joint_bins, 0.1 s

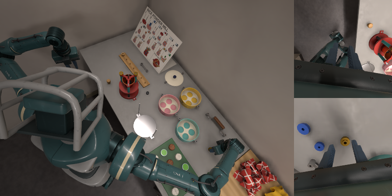R joints 71 86 -90 66 -81 71 -67, 357 -652 48, 3 3 -100, -70 71 0, 43. L joints 119 72 -86 128 117 -108 -74, 301 282 311, 0 0 -100, 71 -70 0, 25. Torso joints 386. Base. Camera 9 -249 1020, 42 13 -90, 46 -88 9

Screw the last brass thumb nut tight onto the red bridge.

123 130 127 118 155 123 107 109 128 128 128 128 128 128 128 58 128 128 128 128
